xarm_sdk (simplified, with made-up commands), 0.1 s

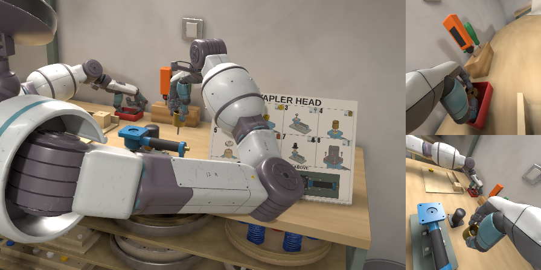R 766 -44 165, 0 6 -100, 60 80 5, 32, tips 22 30 153, 34 81 155, 9 83 155. L 1010 331 13, 20 -19 -96, -71 65 -28, 16, tips 25 -33 132, 26 -82 134, 9 -56 78. Base. Camera -324 -712 594, 82 44 -37, 49 -87 6
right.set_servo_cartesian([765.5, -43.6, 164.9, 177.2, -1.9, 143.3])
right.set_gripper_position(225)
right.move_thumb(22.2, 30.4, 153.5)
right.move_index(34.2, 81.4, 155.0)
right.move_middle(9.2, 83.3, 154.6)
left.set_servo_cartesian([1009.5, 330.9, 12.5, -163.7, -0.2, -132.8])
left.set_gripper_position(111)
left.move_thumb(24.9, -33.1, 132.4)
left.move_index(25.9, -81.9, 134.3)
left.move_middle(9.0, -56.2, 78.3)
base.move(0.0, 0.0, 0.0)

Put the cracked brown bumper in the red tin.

right.set_servo_cartesian([766.3, -43.5, 164.6, 177.2, -1.9, 143.3])
right.set_gripper_position(122)
right.move_thumb(23.5, 50.4, 148.5)
right.move_index(32.2, 70.4, 152.0)
right.move_middle(8.6, 75.1, 151.8)
left.set_servo_cartesian([1009.9, 331.8, 10.1, -163.8, -0.3, -132.8])
left.set_gripper_position(150)
left.move_thumb(24.9, -29.4, 132.4)
left.move_index(24.9, -85.9, 134.4)
left.move_middle(9.0, -56.2, 78.5)
base.move(0.0, 0.2, 0.0)
